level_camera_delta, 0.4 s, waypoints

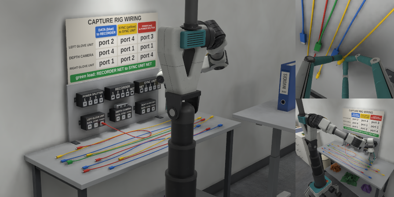R 186 821 2601, 26 96 6, -66 13 74, 4, tips 0 -13 197, 5 5 195, -4 5 196. Base. Camera 843, 0 26 97, 100 -1 0

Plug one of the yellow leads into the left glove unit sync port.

R499462499500500500508t500518494i482488491m519486490 B500500500
